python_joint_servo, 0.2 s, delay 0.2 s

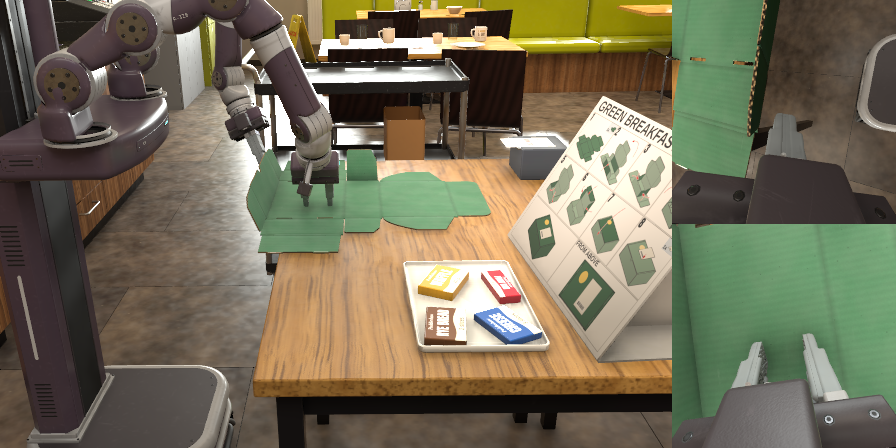R joints -4 55 4 96 -121 -36 42, 488 -44 20, 1 51 -86, 100 -1 1, 40. L joints 26 19 45 121 -68 -36 -56, 342 192 35, 38 -43 -82, -91 1 -42, 0. Torso joints 681. Base. Camera 559 -1409 520, -2 92 -38, 100 2 -2
right.servo_j([-0.070, 0.965, 0.078, 1.679, -2.116, -0.635, 0.733])
right.gripper.move(0.040)
left.servo_j([0.452, 0.332, 0.793, 2.104, -1.179, -0.632, -0.977])
left.gripper.move(0.000)
torso.move(0.681)
base.move(0.000, 0.000, 0.000)

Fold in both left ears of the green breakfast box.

right.servo_j([-0.075, 0.980, 0.091, 1.673, -2.085, -0.612, 0.695])
left.servo_j([0.320, 0.358, 0.688, 2.068, -1.184, -0.583, -0.805])
left.gripper.move(0.042)
torso.move(0.680)
